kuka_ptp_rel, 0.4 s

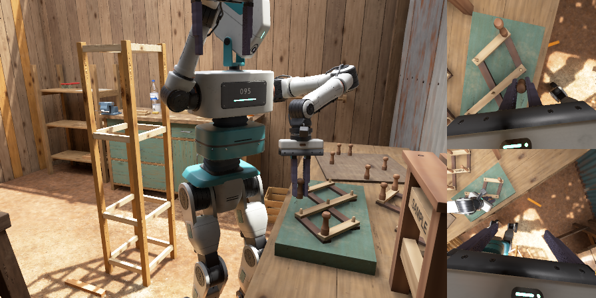R joints 164 -18 147 63 25 111 160, 405 -242 543, 0 0 -100, 0 -100 0, 128. L joints 102 14 -108 96 -87 68 51, 466 -3 120, 15 -8 -99, -49 -87 0, 22. Torso joints 370. Base. Camera 1126 -659 515, -83 48 -27, 50 87 -1

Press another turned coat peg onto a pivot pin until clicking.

R: PTP_REL {A1 -0.05, A2 0.08, A3 -0.02, A4 -0.01, A5 -0.03, A6 -0.03, A7 -0.05}
L: PTP_REL {A1 -0.49, A2 -0.84, A3 -0.01, A4 -1.45, A5 0.01, A6 -0.05, A7 -0.56}
L: GRIP(0.0)
